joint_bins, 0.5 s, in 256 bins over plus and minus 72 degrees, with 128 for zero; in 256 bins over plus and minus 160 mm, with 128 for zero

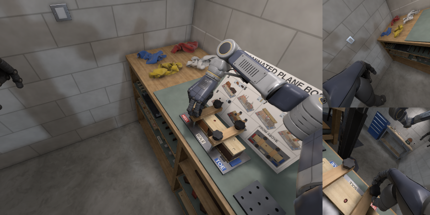R joints 26 84 -78 49 115 -104 -100, 528 -151 142, -1 1 -100, -61 80 1, 29, tips 8 25 123, 26 66 125, 8 72 125, -10 43 56, -22 42 51. L joints 89 97 -49 103 95 -92 18, 402 381 342, 0 0 -100, -100 0 0, 44, tips 15 -6 124, 15 -87 125, 6 -44 74, -10 -40 66, -21 -39 59. Torso joints 590. Base. Head 0 46. Camera 112 -1 593, 69 0 -72, 0 -100 0

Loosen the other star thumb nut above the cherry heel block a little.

151 124 127 162 123 164 184 137 134 119 129 127 140 128 127 133 128 128 125 134 128 126 133 129 128 128 129 128 128 128 118 128 128 128 128 128 128 128 128 128 128 128 128 128 128 128 128 128 128 128 128 128
